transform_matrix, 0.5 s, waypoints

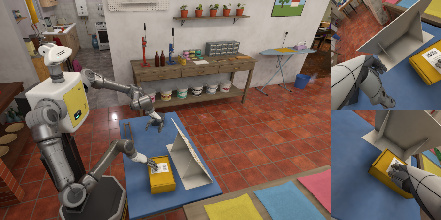R 487 -127 863, -21 -5 -98, 95 23 -21, 40, tips 30 105 101, 29 155 105, 5 166 109, -19 156 105. L 557 109 995, -29 -13 -95, -91 -28 32, 82, tips 11 -2 134, 25 -100 136, 6 -100 136, -11 -100 131. Base. Camera 696 -909 1821, -4 84 -54, 100 5 0
right matrix: -0.238 0.949 -0.206 0.487 0.971 0.233 -0.050 -0.127 0.001 -0.212 -0.977 0.863; gripper: 0.040; thumb: 0.030 0.105 0.101; index: 0.029 0.155 0.105; middle: 0.005 0.166 0.109; ring: -0.019 0.156 0.105
left matrix: 0.303 -0.906 -0.294 0.557 -0.952 -0.277 -0.127 0.109 0.033 0.318 -0.947 0.995; gripper: 0.082; thumb: 0.011 -0.002 0.134; index: 0.025 -0.100 0.136; middle: 0.006 -0.100 0.136; ring: -0.011 -0.100 0.131
base: 0.000 0.000 0.000

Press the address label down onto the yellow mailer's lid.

right matrix: -0.238 0.950 -0.204 0.486 0.971 0.233 -0.048 -0.127 0.002 -0.210 -0.978 0.853; gripper: 0.039; thumb: 0.031 0.104 0.102; index: 0.028 0.155 0.105; middle: 0.005 0.166 0.111; ring: -0.019 0.156 0.106
left matrix: 0.303 -0.906 -0.296 0.556 -0.952 -0.278 -0.124 0.109 0.030 0.320 -0.947 0.995; thumb: 0.010 -0.002 0.134; index: 0.024 -0.100 0.136; ring: -0.011 -0.101 0.131
base: 0.000 0.000 -0.001
